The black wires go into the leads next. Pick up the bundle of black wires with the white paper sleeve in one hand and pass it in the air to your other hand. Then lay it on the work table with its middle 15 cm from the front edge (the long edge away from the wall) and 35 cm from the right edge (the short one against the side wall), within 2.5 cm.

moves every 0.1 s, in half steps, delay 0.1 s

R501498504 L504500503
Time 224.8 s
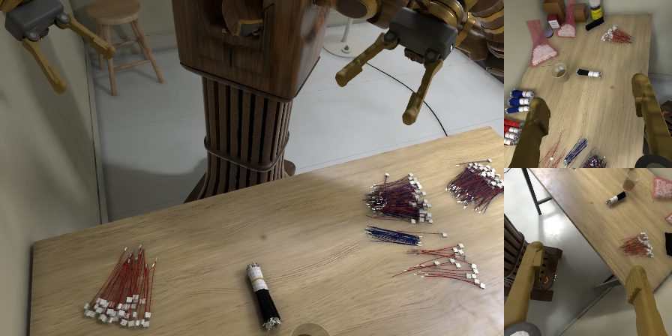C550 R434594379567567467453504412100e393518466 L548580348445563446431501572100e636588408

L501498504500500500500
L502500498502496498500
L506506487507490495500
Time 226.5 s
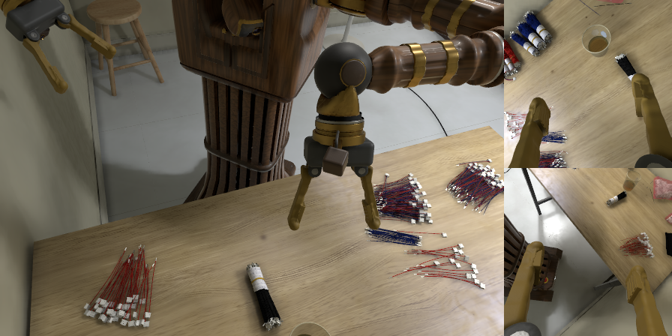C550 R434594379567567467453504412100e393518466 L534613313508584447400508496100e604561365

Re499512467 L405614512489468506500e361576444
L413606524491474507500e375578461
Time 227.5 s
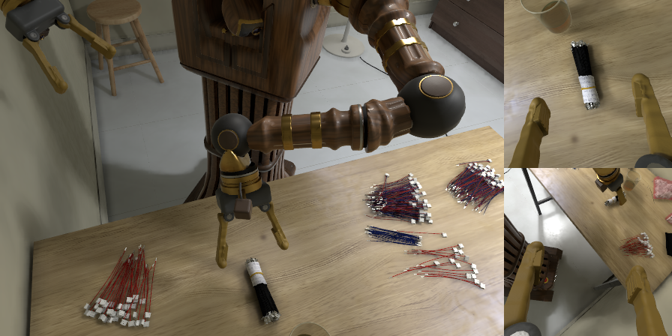C550 R434594379567567467453504412100e393518466 L509644318519581444405500468100e573579353

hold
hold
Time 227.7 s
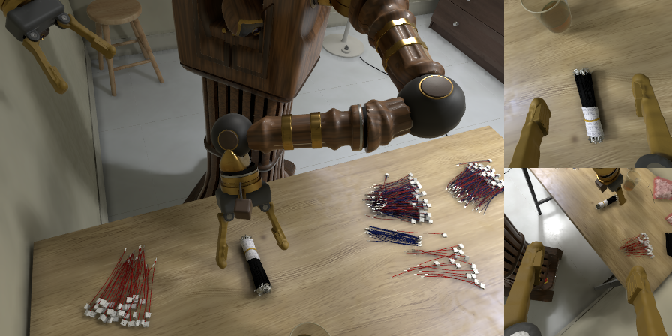C550 R434594379567567467453504412100e393518466 L509644318519581444405500468100e573579353

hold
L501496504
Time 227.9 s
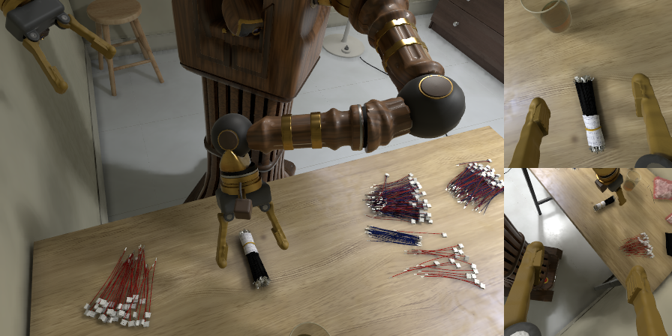C550 R434594379567567467453504412100e393518466 L509644318519581444405500468100e573579353

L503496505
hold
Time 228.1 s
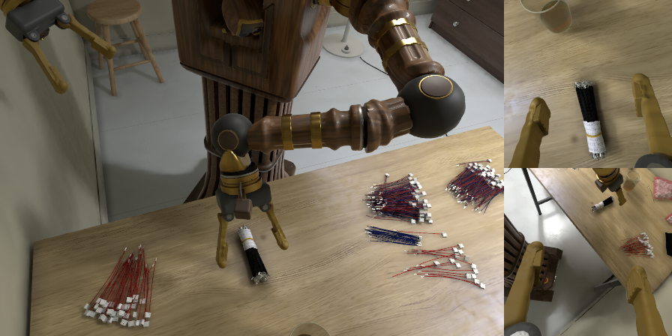C550 R434594379567567467453504412100e393518466 L509644318519581444405500468100e573579353

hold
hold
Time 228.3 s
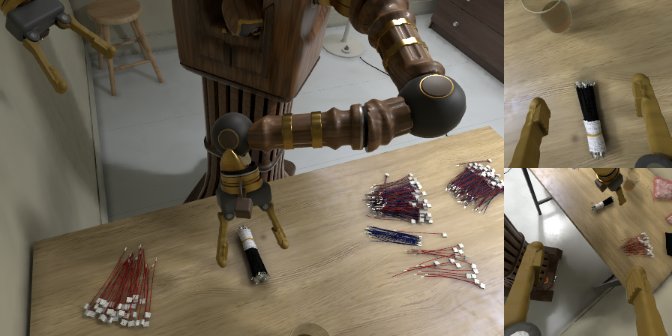C550 R434594379567567467453504412100e393518466 L509644318519581444405500468100e573579353

L498506524500500500487
L494514546500502500473
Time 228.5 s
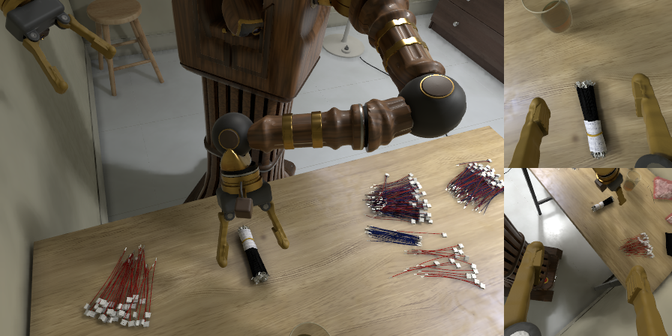C550 R434594379567567467453504412100e393518466 L509644318519581444405500468100e573579353

L491534567
L490548573498502500460
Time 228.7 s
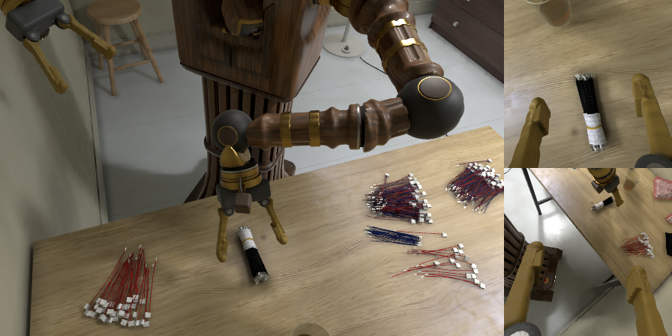C550 R434594379567567467453504412100e393518466 L508646323519581444405500468100e572581353

L490556561500502500500
L495552540
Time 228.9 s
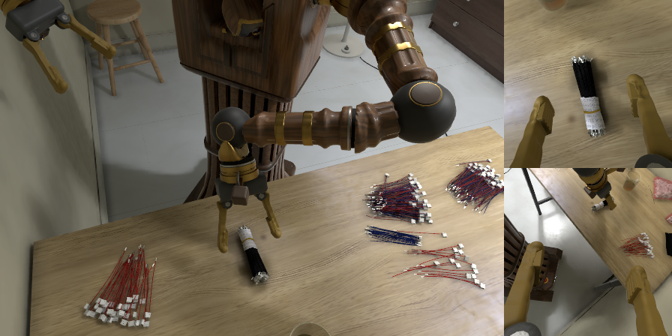C550 R434594379567567467453504412100e393518466 L508650328519580444405500469081e571582353

L499538520
L500526510500500500460
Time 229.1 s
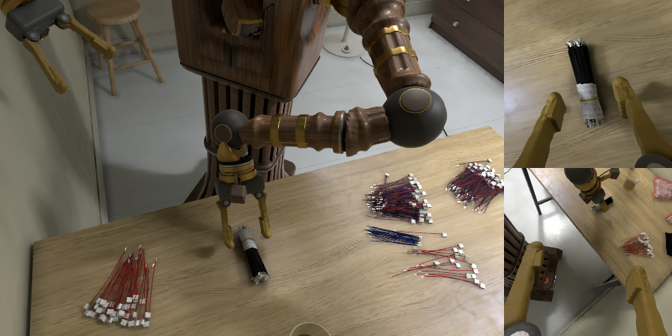C550 R434594379567567467453504412100e393518466 L507655331518581444405500469060e569585353

L501514504500500500460
L501506504500500500460
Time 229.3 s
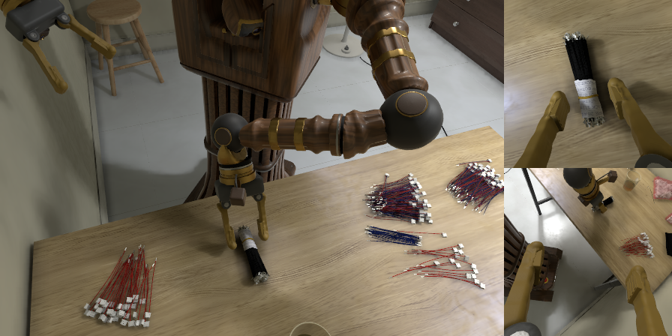C550 R434594379567567467453504412100e393518466 L507657331518581444405500469041e568587353

L502502502500500500469
hold
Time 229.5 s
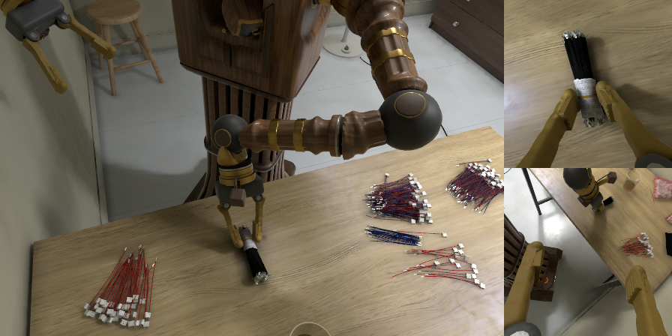C550 R434594379567567467453504412100e393518466 L507657331518581444405500469022e568587353

hold
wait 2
R506500499 L502492502500502500500
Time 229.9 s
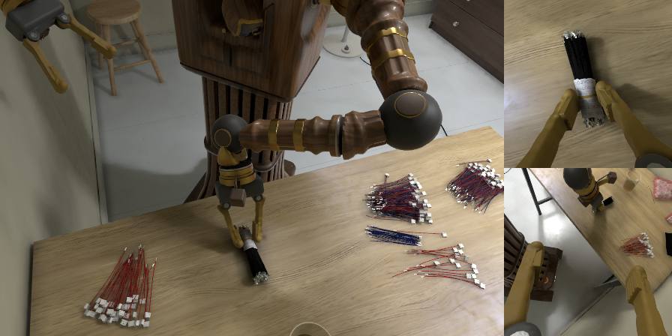C550 R434594379567567467453504412100e393518466 L507657331518581444405500469022e568587353

R512500492498498502495 L502486502498506500500
R523504482497494504500 L500478502498518498500
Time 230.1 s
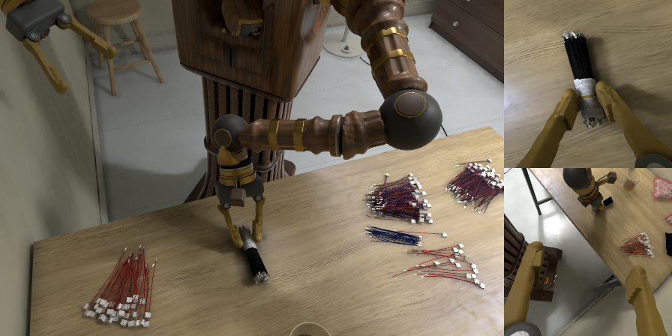C550 R435594378567567467453504412095e393518465 L507656331518580443405500470022e569587353

R531506473495492505497 L500474502497530495500
R540508466495492505500 L498472502495540495500
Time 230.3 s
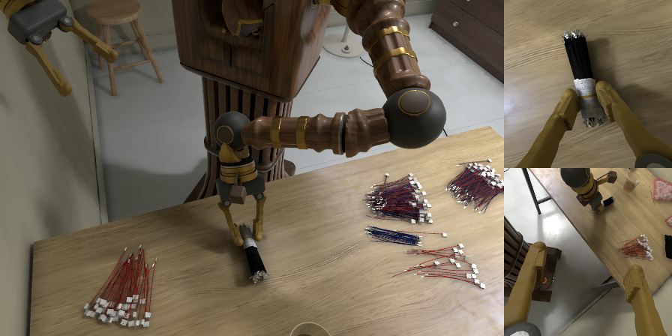C550 R436595377567567468454503411093e394518464 L507655331515580442403500475022e569586353

R543508463493492505500 L498474502495544495500
R545508461493492505500 L498476502495544495500
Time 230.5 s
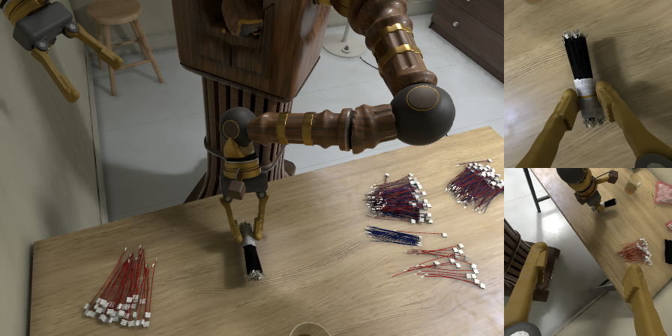C550 R441596372566568469457500410092e396518458 L506652331508579439401502490022e573583353

R545510461493490505495 L498478502495546493500
R545510461493490507500 L498480502495546493500
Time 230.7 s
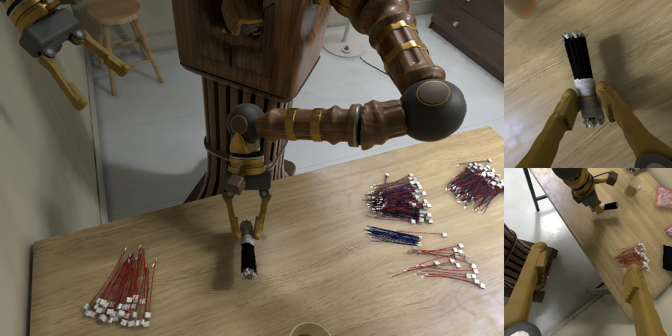C550 R443597370566568469459498409089e397518455 L506651331503578438400503500022e574582353

R545512463493490507500 L498480502495546493500
R545512463493492507500 L497480504495546495500
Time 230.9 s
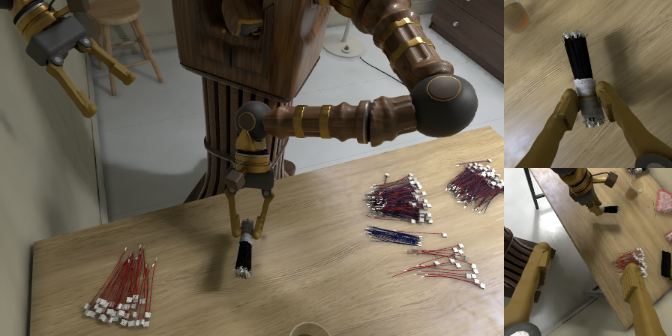C550 R448598365566569470463495407087e400519449 L506649331494577437402506517022e579578354

R545512463493492505495 L499482504497546495500e539486509
R545512461493492505500 L499482504495546493500
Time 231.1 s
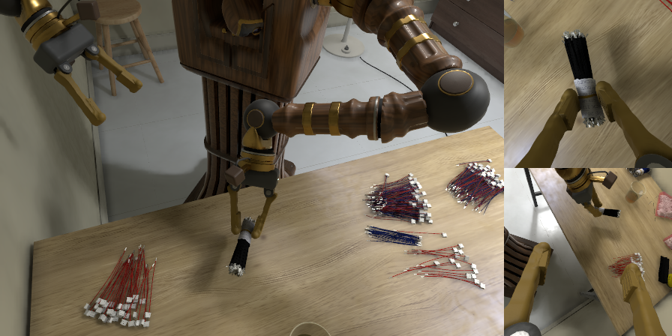C550 R451599363565570471465494407084e401519446 L506648331488576437404507527022e581577354

R545514463493490505500 L499484504495546493500
R545514463493490505500 L497482504495546493500
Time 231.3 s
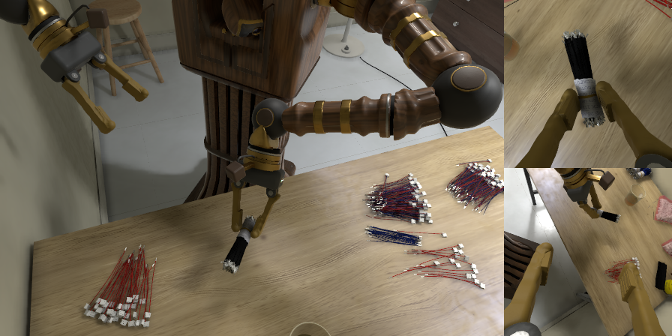C550 R455600359565570471468491406082e404520442 L505647331481576438409509540022e585576355

R544516465493490505495 L497482504495546495500
R544516465493492505500 L500482502495546495500
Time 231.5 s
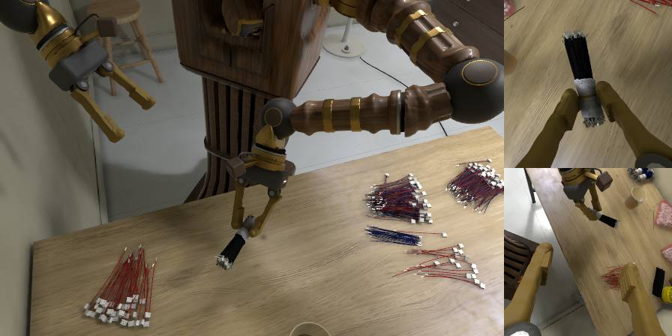C550 R459602355565571472472489405077e408522436 L505645331472576441417512554022e590573357

R546516465493492507500 L499484504495546495500
R546518465493492507500 L499484504497546495500
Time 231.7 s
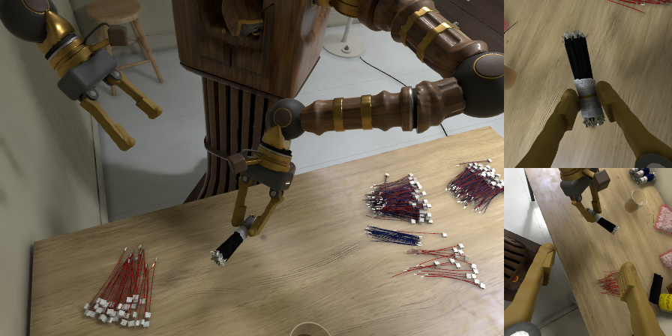C550 R462603352565571473474487404077e409523434 L505644331467575443423514563022e592572358

R546518465493490507495 L499484504497546495500
R544522467495490505500 L499482504495546493500
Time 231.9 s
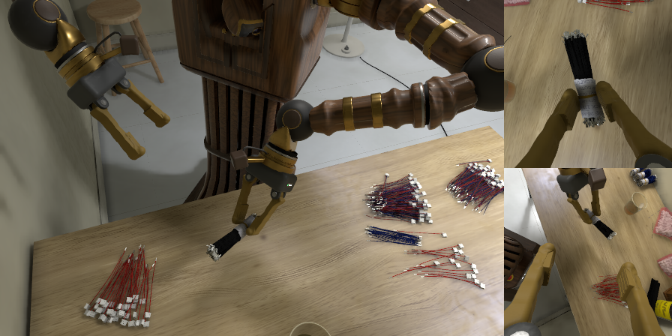C550 R466605349564572473477485404074e412524430 L505643331461575447433516572022e596571359

R544522467493490505500 L499482504495546493500
R546524469493492505500 L499482504495546493500
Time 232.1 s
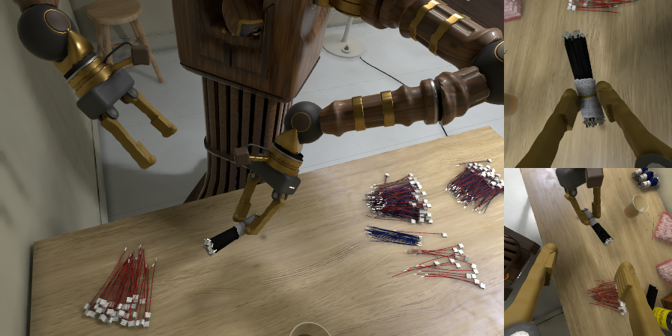C550 R470607346563573474480483403072e416526426 L505641331455575452444518581022e599568361

R546526469493492505495 L501484504497546493500
R545528471493492507500 L501482504497546493500
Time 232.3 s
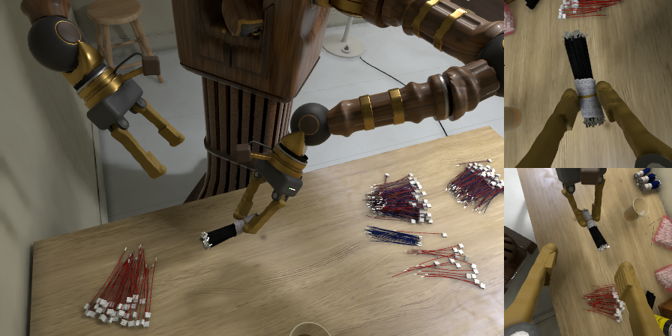C550 R473609343563573474483481403069e419528423 L504640331451576457456520587022e601566362

R543530473493490507500 L501482506497546495500e488460498
R542532477493490507500 L501480506495546495500e477452494
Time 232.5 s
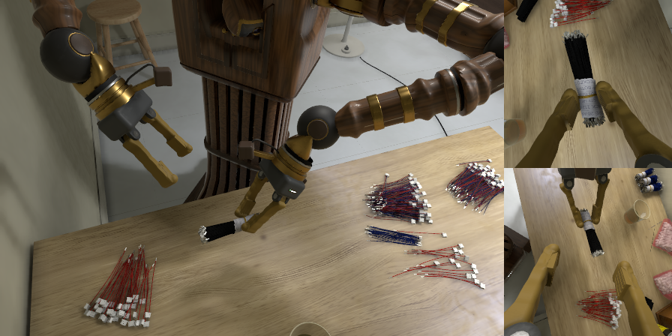C550 R478612339562574475487478403067e424531418 L504638332446576465472522593022e603561363

R542534481493492505495 L501480506495546495500e463440490
R537530484495492505500 L501480508497544493500e451424488
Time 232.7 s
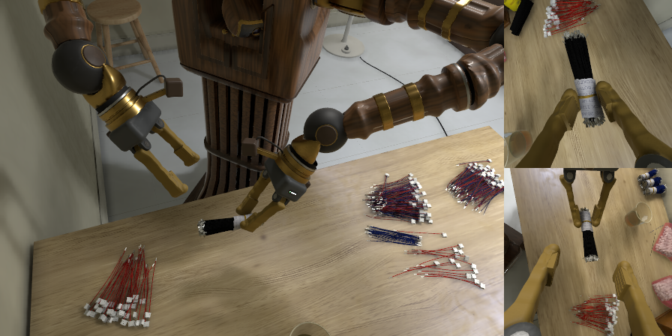C550 R481615337562575476490477403064e425533417 L504637332443577470482523596022e603560364

R530526489495494503500 L501482508497540493500
R519518495 L503484505497528495500
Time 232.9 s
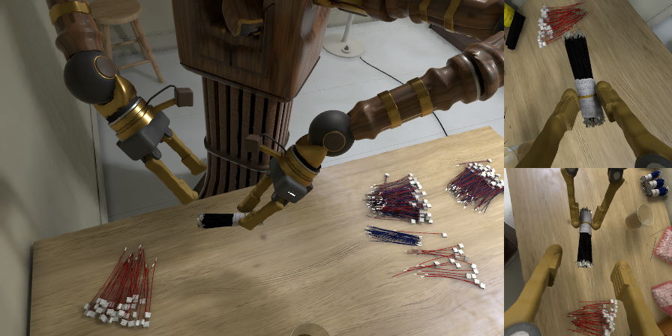C550 R484617336561575476492476403062e428535414 L504635332441577478495524597022e602554364

R512512500498498502500 L502486502496518497500
R506504501 L501492504498510500500e460482485
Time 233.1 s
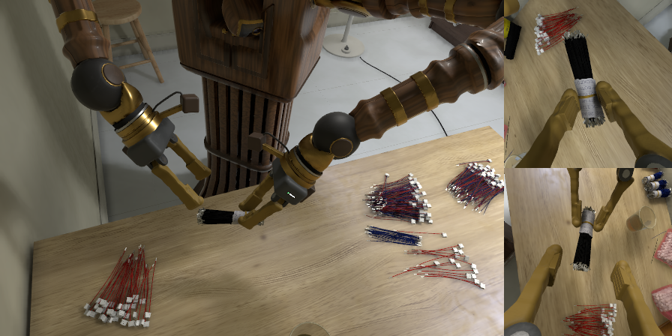C550 R485619335561575476493475403062e430537413 L505634331440578482503525597022e599548364

R504502503498500502497
hold
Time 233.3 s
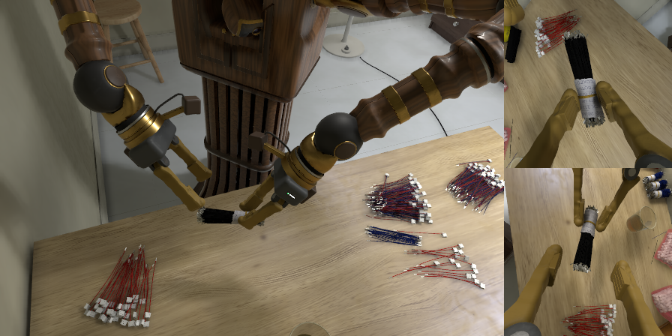C550 R486620335561576476494475404062e430538412 L505633331439578483506525597022e598545364

R501500504500500500500
R501498504
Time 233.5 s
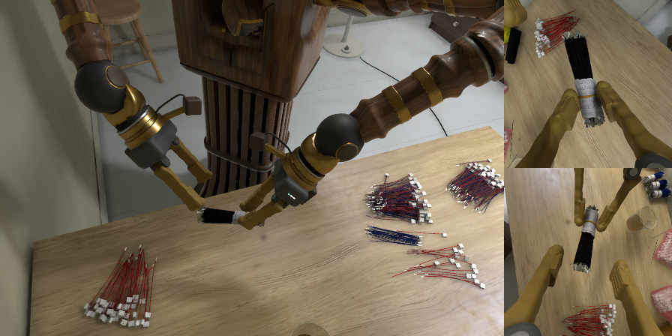C550 R486620335561576476494474404059e431538412 L505633331439578484506526596022e597544364

hold
hold
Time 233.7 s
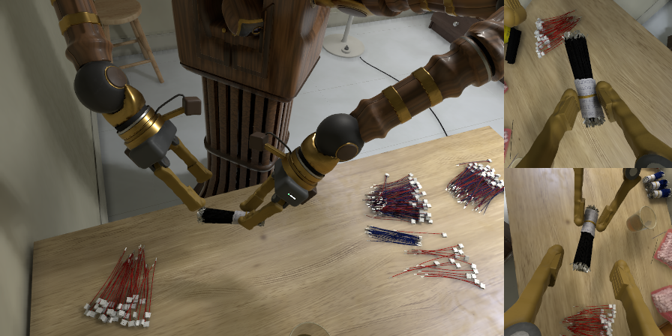C550 R486620335561576476494474404059e431538412 L505633331439578484506525596022e597544364

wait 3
R501496506
hold
R501496506
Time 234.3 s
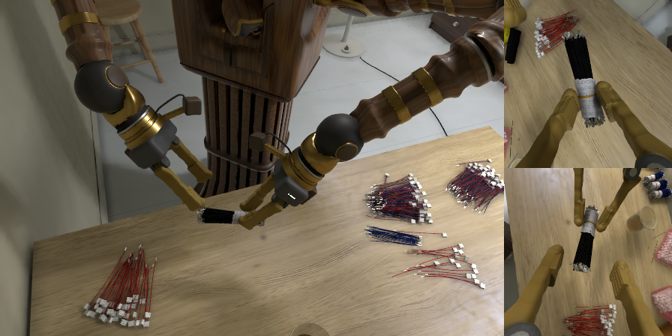C550 R486620335561576476494474404059e431538412 L505633331439578484506525597022e597544364

hold
hold
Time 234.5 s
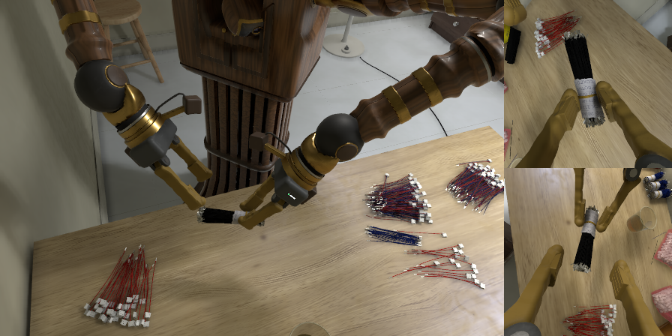C550 R486619335561576476494474404059e431537412 L505633331439578484506525597022e597544364

R510514502
R517530497
R528548492
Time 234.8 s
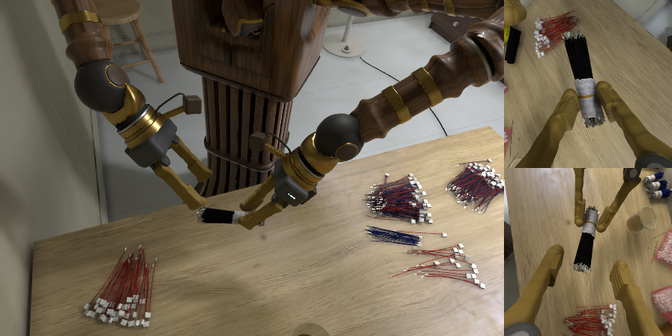C550 R486620335561576476494474404059e431538412 L505633331439578484506525597022e597544364

R530554489e520582467
R528552492e521578469
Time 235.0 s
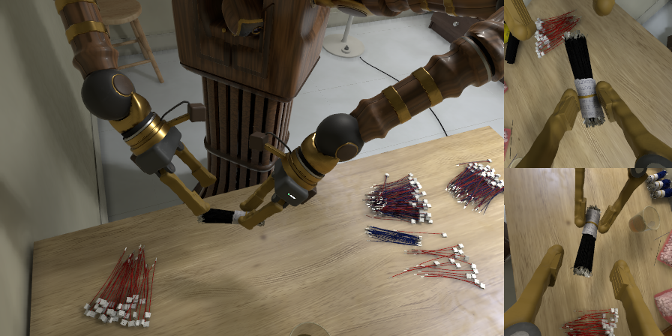C550 R489625334561576476494475403059e433543409 L505633331439578484506525597022e597544364

R523542496e518570475
R516526499
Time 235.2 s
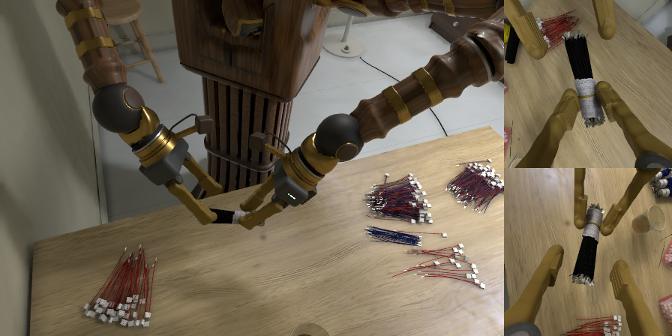C550 R491629333561576476494475403059e434545408 L505633331439578484506525597022e597545364

R512516500498500500460
R506508501500502500460
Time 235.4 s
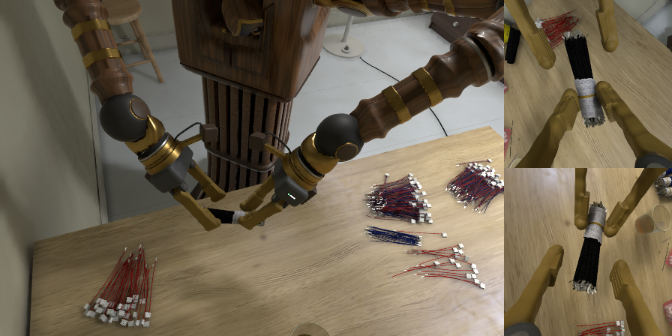C550 R492632332561576476494475403059e435548407 L505633331439578484506525597022e597545364

R504504503500502500460
R501500504500500500460
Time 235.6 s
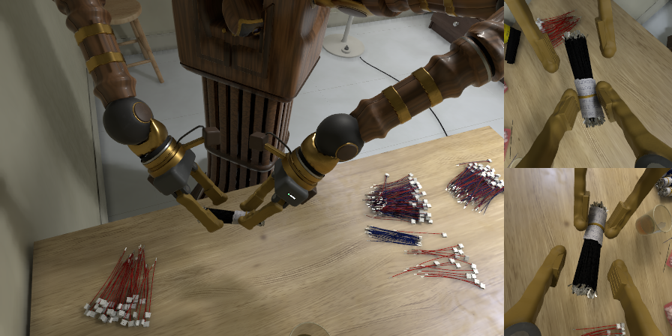C550 R493633332561576476494474404046e435549407 L505633331439578484506525597022e597545364

R501498506500500500473
R501498506
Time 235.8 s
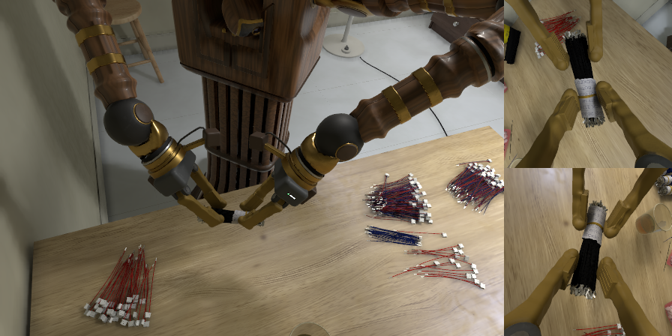C550 R493633332561576476493475404024e435549407 L505633331439578484506525597022e597545364

hold
hold
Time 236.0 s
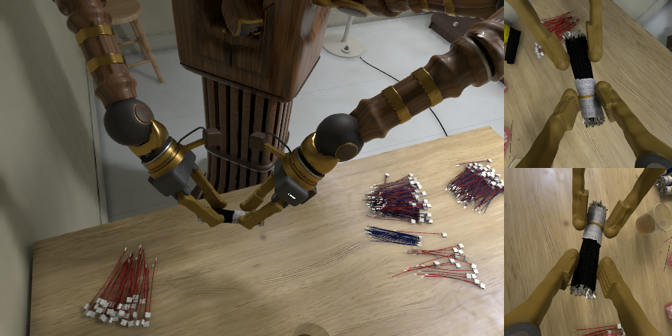C550 R493633332561576476493475404024e435549407 L505633331439578484507525597022e597545364

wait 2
L501500508500500500538
hold
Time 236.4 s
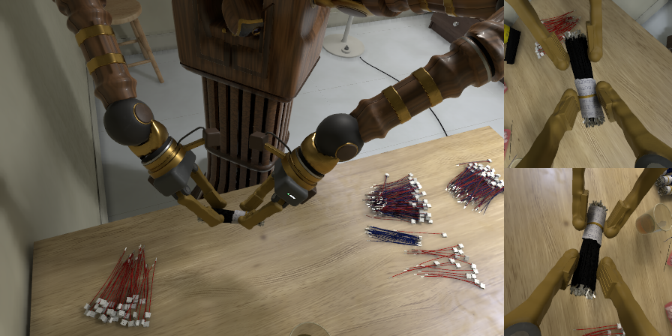C550 R493633332561576476493475404024e435549407 L505633331439578484507525597022e597545364

hold
hold
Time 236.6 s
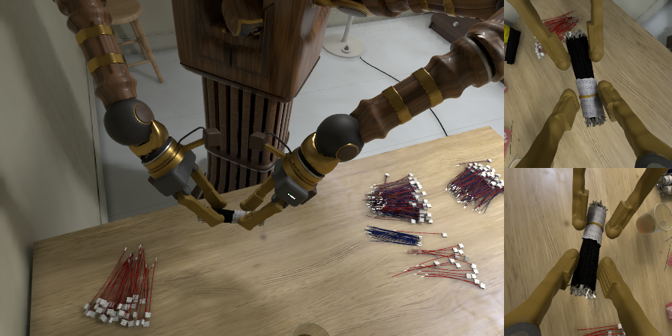C550 R493633332561576476493475403024e435549407 L505633331439578484507525597032e597545364

hold
hold
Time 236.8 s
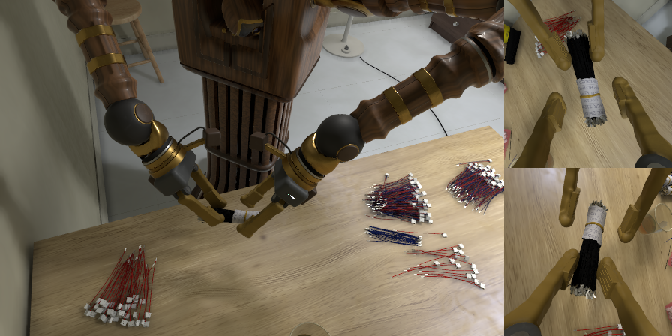C550 R493633332561576476494475403024e435549407 L505633331439578484507525597060e597545364

L504494511
L514480513
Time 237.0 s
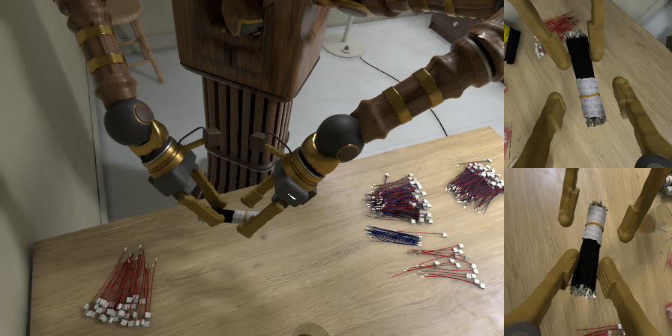C550 R493633332561576476494475403024e435549407 L505633331439578484507525597060e597545364

R501498504 L534458516498498498500
L556432519
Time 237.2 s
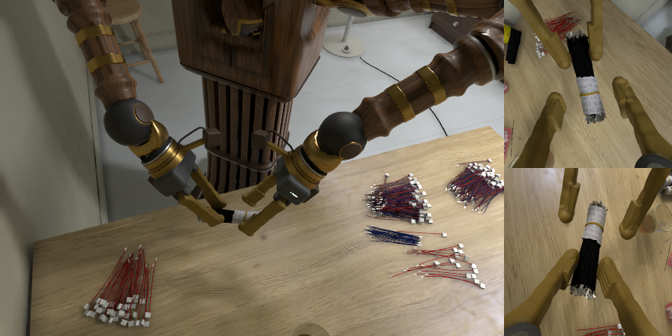C550 R493633332561576476493475403024e435549407 L506631331439578484507525597060e599545365

L567416523
L571410526
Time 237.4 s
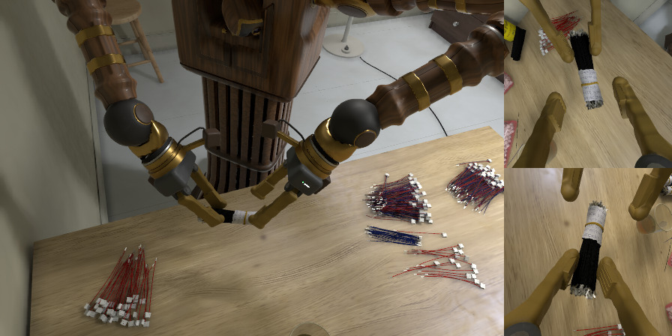C550 R493633332561576476494475403024e435549407 L511625333440578483506526596060e605545369

L561422524500500500500
L547442520
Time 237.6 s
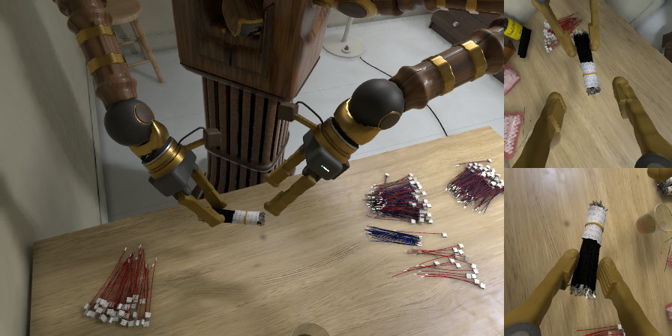C550 R493633332561576476494475403024e435549407 L516618334440578483506526596060e614547375

L530464513
L517482509
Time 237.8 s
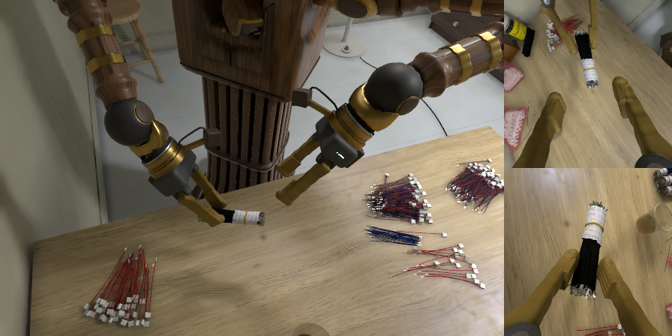C550 R493633332561576476493475403024e435549407 L520613336439578483506526596060e620551380

hold
hold
